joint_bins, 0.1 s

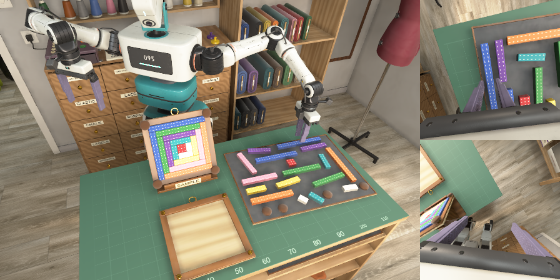R joints 126 30 -99 94 -59 97 -116, 424 -117 344, 0 0 -100, 0 -100 0, 128. L joints 80 143 -107 97 -84 66 -102, -15 663 57, 0 1 -100, 81 59 1, 34. Torso joints 393. Base. Camera 1058 623 939, -69 -27 -68, -36 93 0

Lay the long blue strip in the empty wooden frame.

128 128 128 128 128 128 128 255 126 124 121 124 130 119 127 68 128 128 128 128
